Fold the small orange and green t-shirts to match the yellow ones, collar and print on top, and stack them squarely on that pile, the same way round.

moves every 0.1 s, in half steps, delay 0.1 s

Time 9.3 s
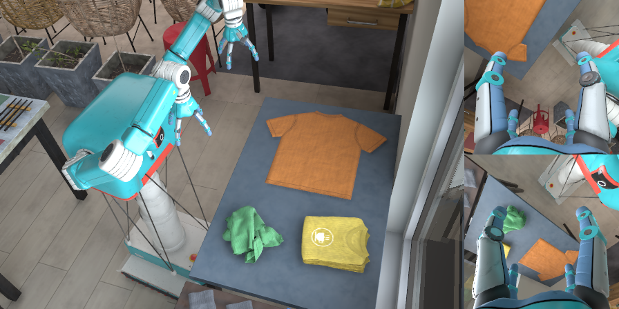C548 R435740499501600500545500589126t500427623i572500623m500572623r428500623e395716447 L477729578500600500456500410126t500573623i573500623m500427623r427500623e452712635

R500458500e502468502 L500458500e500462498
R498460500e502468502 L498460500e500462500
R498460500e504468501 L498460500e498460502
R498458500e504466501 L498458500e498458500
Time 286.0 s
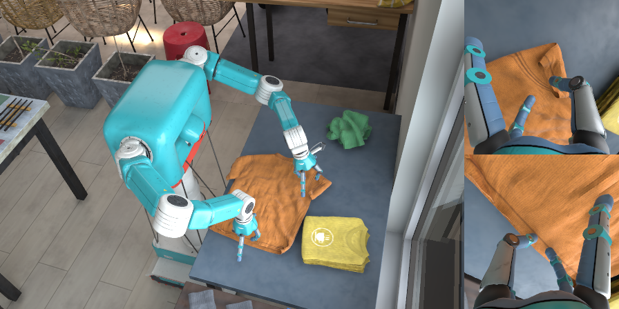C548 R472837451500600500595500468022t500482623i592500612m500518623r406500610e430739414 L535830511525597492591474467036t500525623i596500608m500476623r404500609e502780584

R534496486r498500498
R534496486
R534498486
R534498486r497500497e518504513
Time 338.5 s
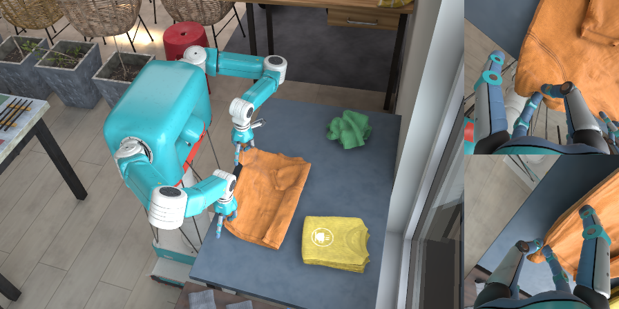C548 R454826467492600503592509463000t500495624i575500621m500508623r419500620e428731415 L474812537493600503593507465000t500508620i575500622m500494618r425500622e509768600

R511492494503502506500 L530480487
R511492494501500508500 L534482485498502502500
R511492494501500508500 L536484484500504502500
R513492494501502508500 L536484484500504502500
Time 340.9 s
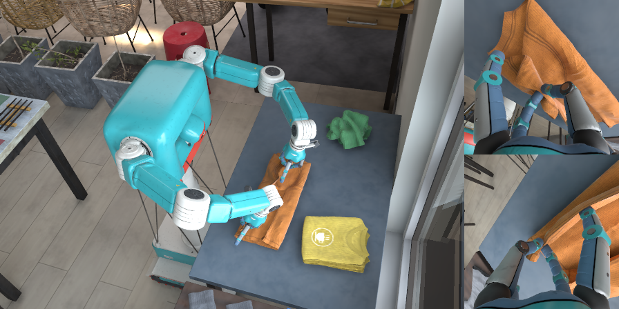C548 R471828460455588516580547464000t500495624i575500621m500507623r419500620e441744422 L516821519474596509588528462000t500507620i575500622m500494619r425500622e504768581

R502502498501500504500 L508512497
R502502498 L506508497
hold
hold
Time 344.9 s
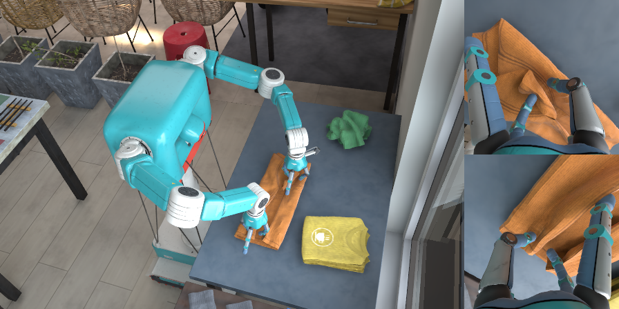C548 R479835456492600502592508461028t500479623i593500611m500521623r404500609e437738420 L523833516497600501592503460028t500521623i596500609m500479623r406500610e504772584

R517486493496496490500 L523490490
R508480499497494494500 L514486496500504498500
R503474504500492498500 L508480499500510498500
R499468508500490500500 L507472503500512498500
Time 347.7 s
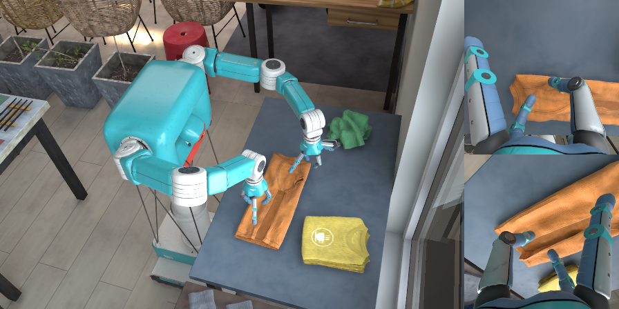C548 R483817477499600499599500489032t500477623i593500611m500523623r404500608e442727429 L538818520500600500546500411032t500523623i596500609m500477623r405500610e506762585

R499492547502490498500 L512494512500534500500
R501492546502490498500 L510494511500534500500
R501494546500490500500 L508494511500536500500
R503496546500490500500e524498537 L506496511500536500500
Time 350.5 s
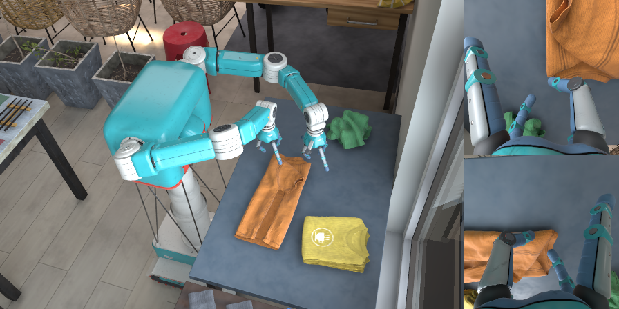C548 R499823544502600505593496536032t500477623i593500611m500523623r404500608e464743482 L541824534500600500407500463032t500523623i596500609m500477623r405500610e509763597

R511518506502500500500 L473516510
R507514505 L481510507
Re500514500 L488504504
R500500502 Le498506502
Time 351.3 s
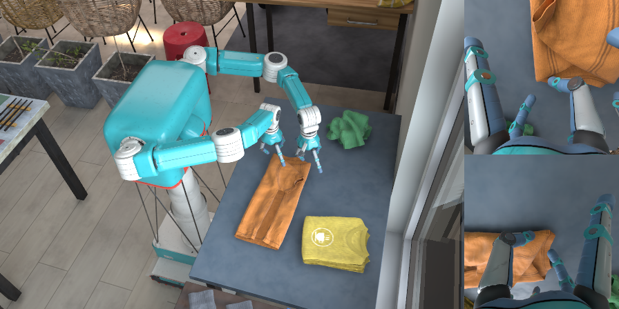C548 R502827546502600506593496536032t500477623i593500611m500523623r404500608e465749485 L536827535500600500407500463032t500523623i596500609m500477623r405500610e509766601

hold
Re501512496
Re500522488
R498498500e500528486
R500502500e501526494 L495502497
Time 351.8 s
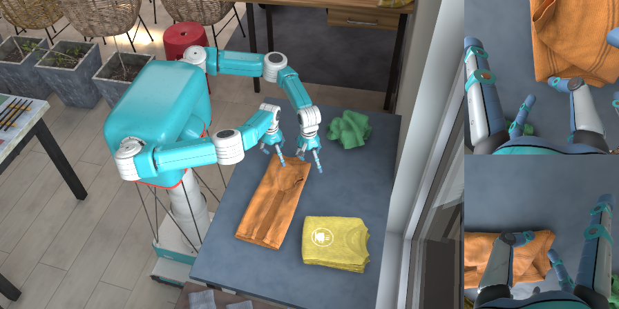C548 R502827546502600506593496537032t500477623i593500611m500523623r404500608e465751484 L536827535500600500407500463032t500523623i596500609m500477623r405500610e509766601

R502508500e500520498 L493508495
R506510499e501518504 L493510493
R506514499498498500500 L491514491
R502520502 L493520493
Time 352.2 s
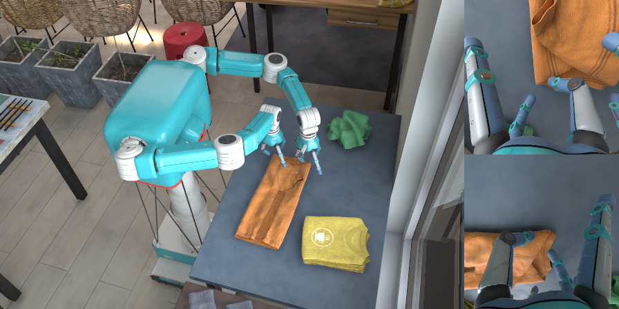C548 R503829545502600506593496537032t500477623i593500611m500523623r404500608e465756483 L536829534500600500407500463032t500523623i596500609m500477623r405500610e509767600

R500520502 L497520496
R498520500 L498520500
R498520500 L496520501
R498518500 L498516500
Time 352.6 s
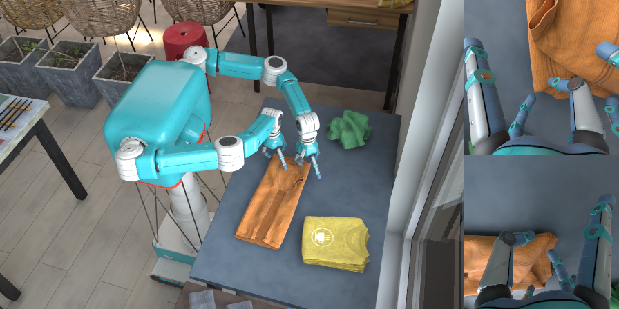C548 R503834545502600506593496537032t500477623i593500611m500523623r404500608e465759484 L535834533500600500407500463032t500523623i596500609m500477623r405500610e508770599

R500512500 L498512500
R500506500 L498506500
hold
hold
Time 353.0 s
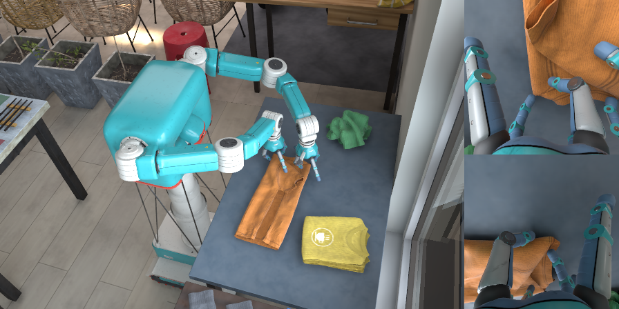C548 R503837545502600505593496537032t500477623i593500611m500523623r404500608e465762485 L535837533500600500407500463032t500523623i596500609m500477623r405500610e508771599

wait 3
R498500500 L500500500
R498502500 L500502500
R498504500 L498504500
R498502502 L498504502
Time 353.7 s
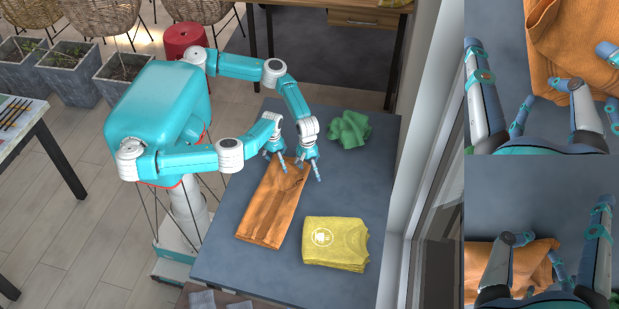C548 R503838545502600506593496537032t500477623i593500611m500523623r404500608e465762485 L535838533500600500407500463032t500523623i596500609m500477623r405500610e508772599

R498502502 L498504502
R498504500 L498504500
R500506500 Lt500501501
R500504500 L500504502
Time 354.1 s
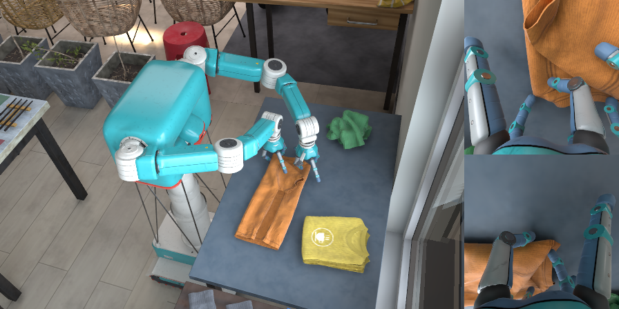C548 R503839545502600505593496537032t500478623i593500611m500523623r404500608e464763485 L535838533500600500407500463031t500522622i596500609m500477623r405500610e508772599

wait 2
Lt500502502
L500506502
hold
Lt500503501
Rt500503501i503500497m500496500 L500506502t500497501m500505500r498500498
Rt500504501m500495500 L500506502500500498500t500495500m500506500
Rt500504500m500495500 L500504502
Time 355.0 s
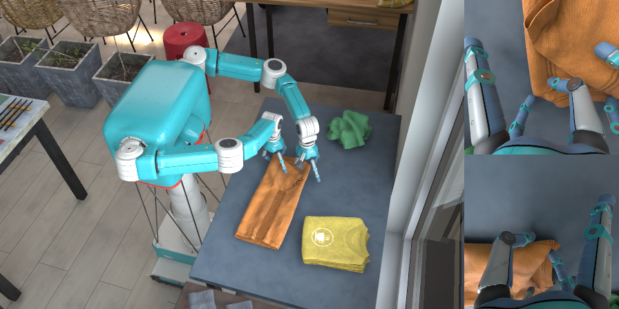C548 R503839545502600505593497537031t500478623i593500611m500522623r404500608e464763486 L535838533499600500407499463030t500521623i596500609m500478624r405500610e508772599

R502504502t500506500m500495500 Lt500498500m500506500
Rt500506500m500495500 Lt500501500m500506499
R502502500m500495500 Lm500507499
Rt500505500m500494500 Lm500507499
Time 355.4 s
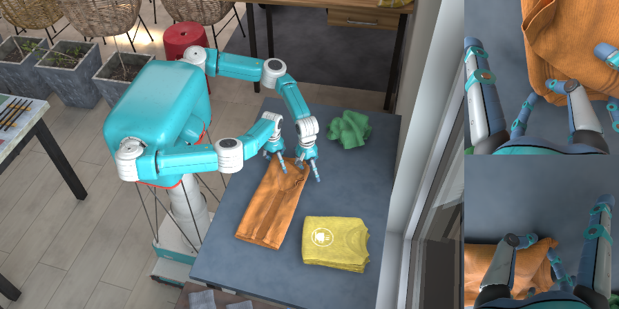C548 R503839545501600505593497537020t500484623i593500611m500517623r404500608e464763486 L535838533500600499407500463020t500518623i596500609m500484624r406500610e508772599

Rt500505500m500494500
Rt500505500m500494500 Lm500505500
R498504500t500505500m500494500 Lm500505500
Rt500505500m500494500 Lm500506500
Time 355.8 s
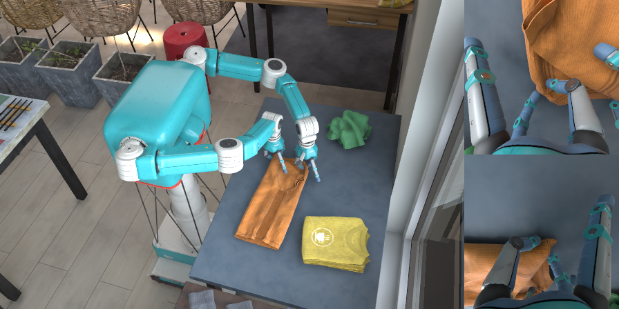C548 R503839545502600506593496537008t500489623i593500611m500511624r404500608e464763485 L535838533500600499407500463015t500518623i596500609m500490623r406500610e508772599

Rt500505500m500494500 Lm500506500
Rt500506500m500499500 Lm500508501
R498504500t500507499m500500499 Lm500508500
Rt500504498m500495498 L500506502t500493498m500513493r498500499
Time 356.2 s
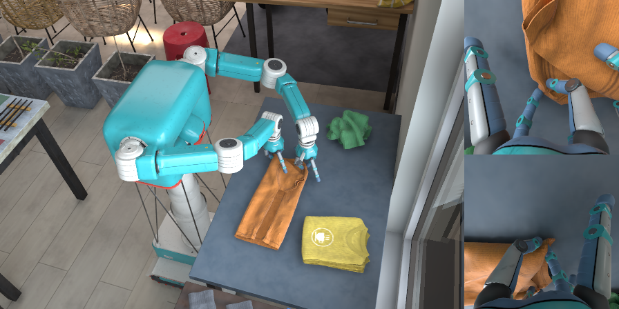C548 R503838545502600506593496537002t500493625i593500611m500508625r404500608e464762485 L535838533500600499407500463010t500519623i596500609m500495625r406500610e508772599

R500504500t500515490i502500498m500476486r503500502 Lt500480490i498500502m500526476r501500500
Rt500525480i499500500m500462469r505500504 L500504502t500471480i495500504m500535459r503500503
Rt500532471i497500502m500457454r505500504 Lt500471479i493500505m500536457r505500504
Ri496500503r505500504 L500504502t500473480i494500505m500536458r505500504
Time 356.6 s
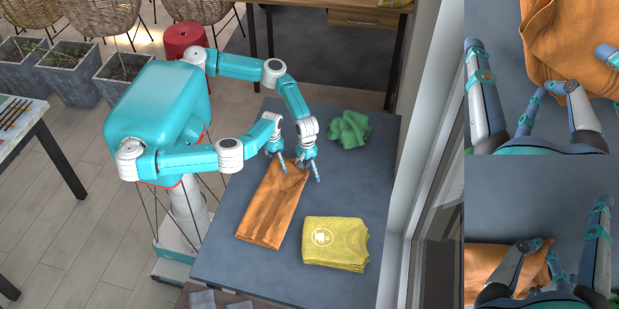C548 R503838545502600506593496537000t500494624i592500613m500508624r406500610e464763485 L535838533500600500407500463000t500514621i594500610m500501622r407500611e508772599

Ri497500502r505500504 Li495500504r505500504
R498504500i498500501m500457455r505500504 Li494500504r506500504
Rr506500504 Lr506500504
Ri501500499r506500504 L500504502i496500502r506500504
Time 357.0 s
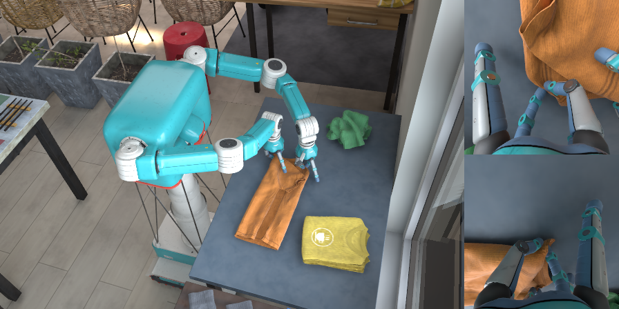C548 R503838546502600506593496537000t500495624i584500618m500508624r411500614e464763485 L535839533500600500407500463000t500514621i587500616m500501622r412500615e508772599

Rr506500504 Li495500503r506500503
Rr506500503 Li494500503
Rr506500503
Rr506500503 L500506502r504500502
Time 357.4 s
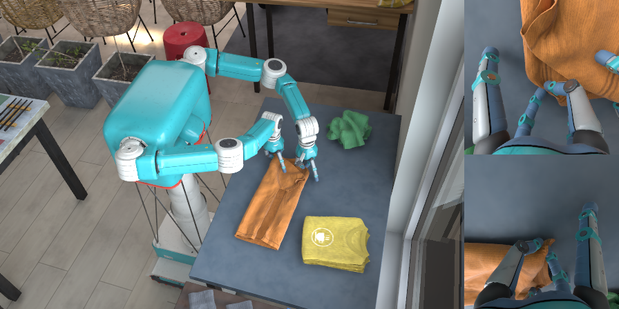C548 R503838545502600506593496537000t500495624i581500620m500508624r415500617e464763485 L535839533500600500407500463000t500514621i581500619m500501622r420500620e508772599

Li496500502r504500502
L500504502
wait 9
R498498502 L501498504502500500500
R501490504504500499500 L503490508506500499500
R503482506506500499500r505500503 L504480510508500497500
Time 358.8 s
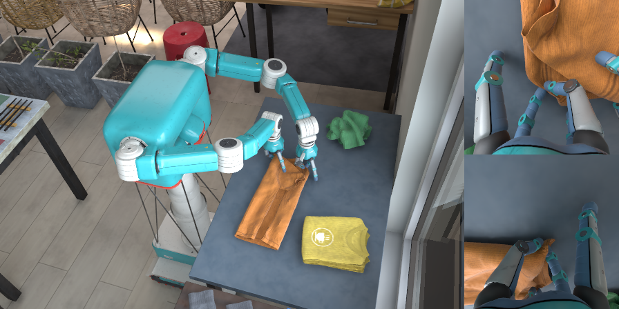C548 R503838546502600505593496537000t500495624i581500620m500508624r416500617e464762486 L535838533500600500407500463000t500514621i575500622m500501622r424500622e508772599

R503474506506502499500 L501472508506500497500
R501472506506502499500r504500502 L502470510506500497500
R503472506508500499500r504500502 L502472510508500497500
R503474506r504500502 L501476506508500497500
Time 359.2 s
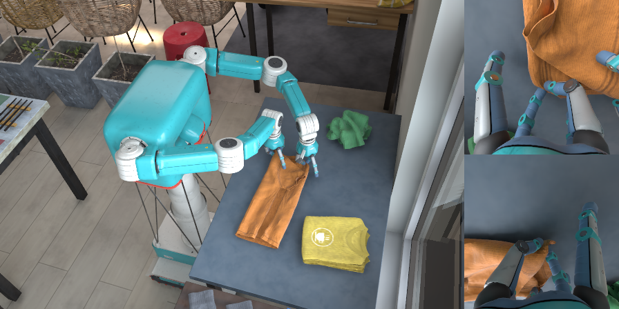C548 R504834547503600509593494536000t500495624i581500620m500508624r421500620e465761484 L536834536502600505407503463000t500514621i575500622m500501622r424500622e508769599

R501480506504500499500 L501480506
R499488504 L501486504502500500500
R498494500502500498500
hold
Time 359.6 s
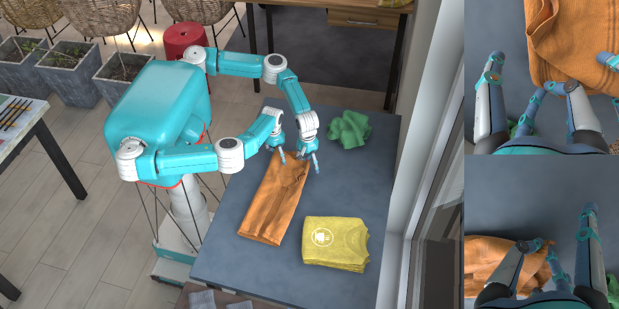C548 R505830548504599513593492536000t500495624i581500620m500508624r425500622e465759483 L536830537503600508407506463000t500514621i575500622m500501622r424500622e509766599

R500498500
hold
hold
hold
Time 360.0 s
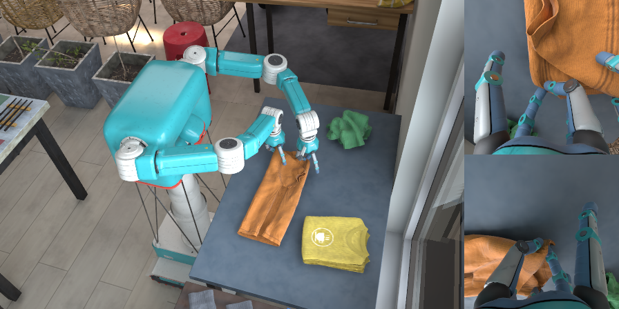C548 R505830548504599513593491536000t500495624i581500620m500508624r425500622e465759482 L536830537503600509407506463000t500514621i575500622m500501622r424500622e509766598

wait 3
R499492504502500500500 L499492504502500500500
R501486508504500499500 L502486510504500499500
R504478512506500497500 L502478512506500497500
R504472514508500497500 L502474512506500497500
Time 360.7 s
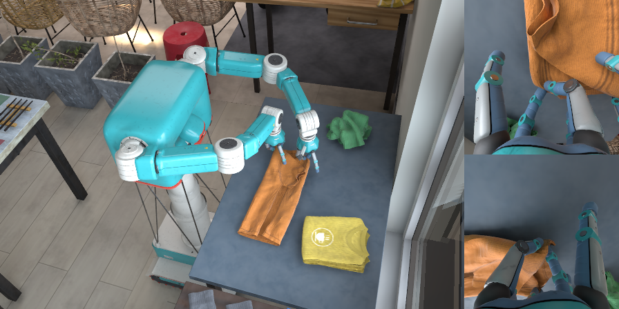C548 R505829549504599514593490536000t500495624i581500620m500508624r425500622e465759482 L536829538503599510407506463000t500514621i575500622m500501622r424500622e509766599

R504466512512500496500 L504466512508500497500
R501460508512500496500 L503460508510500496500
R498456498510500496500e500474474 L498456498508500497500
R494454491 L493454491506500497500
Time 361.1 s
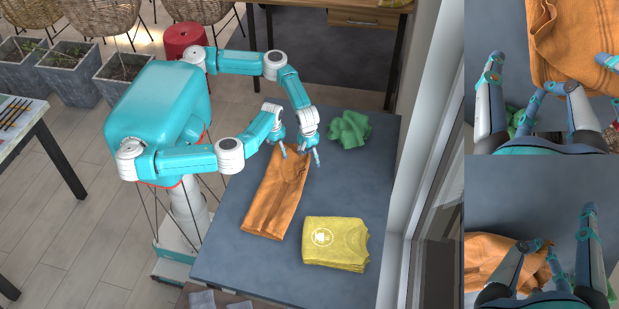C548 R506823551507597521592485535000t500495624i581500620m500508624r425500622e465756480 L537823540505599516407510464000t500514621i575500622m500501622r424500622e509761598

R491454481504500499500 L489454481
R488458476504500499500 L486456474504500499500
R487464470 L485464470
R485470468502500500500 L485472470502500498500
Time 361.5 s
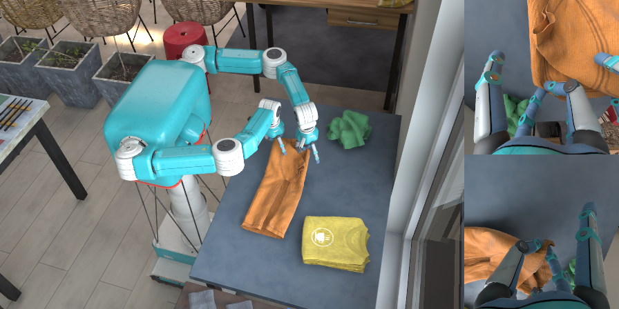C548 R505813548508596525592483535000t500495624i581500620m500508624r425500622e465751472 L536813536506598519407513464000t500514621i575500622m500501622r424500622e509756594

R483476466 L485476468
R482480460 L482478462
R479482457 L479480457
R479484457 L479484455
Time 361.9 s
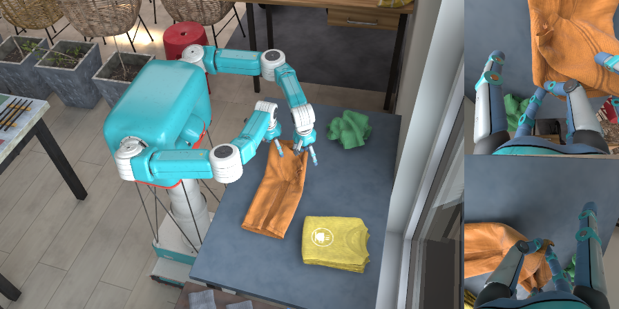C548 R502808540509596526592482535000t500495624i581500620m500508624r425500622e464747463 L533809529507598519408514464000t500514621i575500622m500501622r424500622e507754587

R479488457e487486457 L479490457
R481492456 L479492457
R481496458498500500500 L479494459496500501500
R479498459496500501500 L479498459494500503500
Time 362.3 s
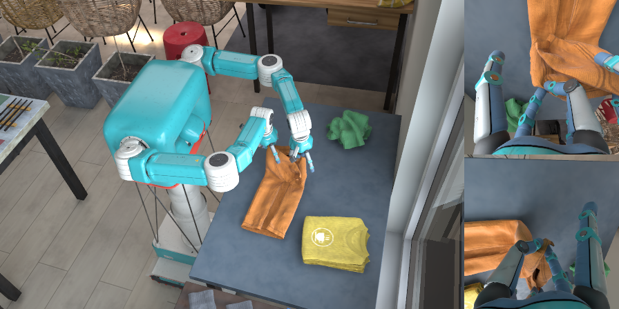C548 R497806530509596526592482535000t500495624i581500620m500508624r425500622e461745453 L529806519507598519408514464000t500514621i575500622m500501622r424500622e504752578

R482498460496500501500 L480498461494500503500
R482500460 L480498461494500501500
R483500466498500500500 L485500466494500501500
R485500472 L488502474
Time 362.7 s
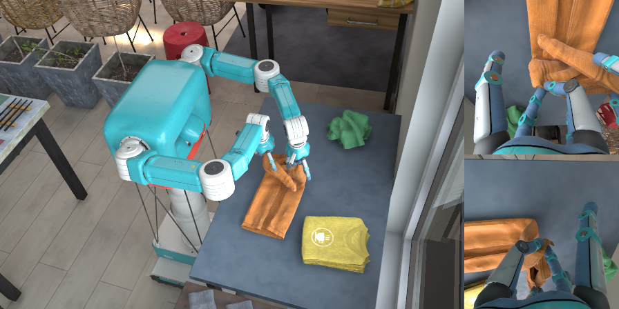C548 R494807522508597524592483535000t500495624i581500620m500508624r425500622e457744445 L524807510505599515407511464000t500514621i575500622m500501622r424500622e500753571

R491500479498500502500 L489500481498500500500
R492500485498500502500 L492500485498500500500
R495500495498500500500 L495498493
R498498500
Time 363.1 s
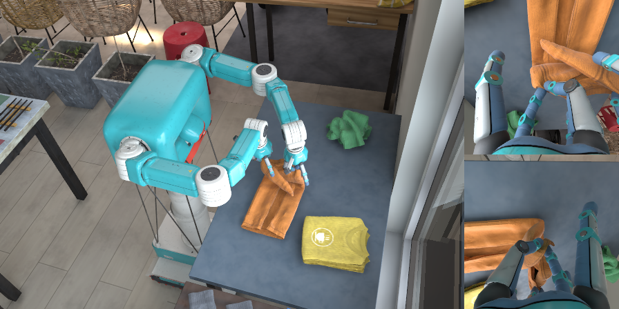C548 R491807517507597523592485535000t500495624i581500620m500508624r425500622e455744441 L523807505505599514407509463000t500514621i575500622m500501622r424500622e498753567

hold
hold
L498498500
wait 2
R496498503 L497496505 B501500499
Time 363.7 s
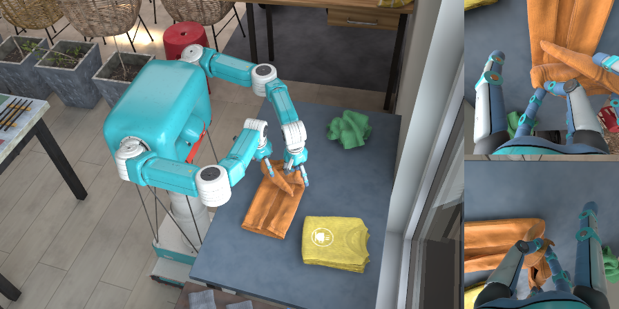C548 R491807516507597523592485535000t500495624i581500620m500508624r425500622e455744441 L522807505505599513407509463000t500514621i575500622m500501622r424500622e498753567

R493498505 L493496507 B503500496
R489498508 L489498510 B505500493
R485498510500498500500 L485498510500498500500 B508500489
R480496513e501490504 L480496515 B510499487
